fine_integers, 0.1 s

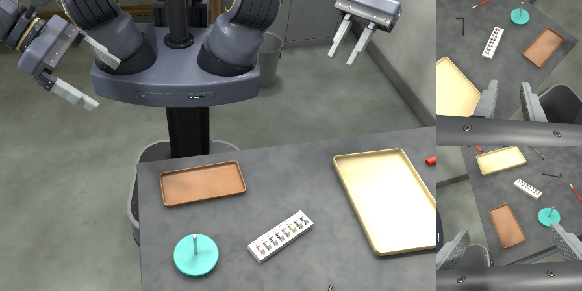R 436 -83 305, 9 76 -64, 99 -12 0, 110. L 327 363 290, 50 -41 -76, -63 -77 1, 30. Camera 974 124 730, -68 0 -74, -1 100 1
43554,-8338,30490,-18100,-16115,-8487,11000,32701,36305,28999,25894,-9179,9414,3025

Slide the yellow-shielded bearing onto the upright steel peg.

43558,-8340,30488,-18093,-16120,-8491,11000,34042,36013,27870,25025,-11441,8338,3025
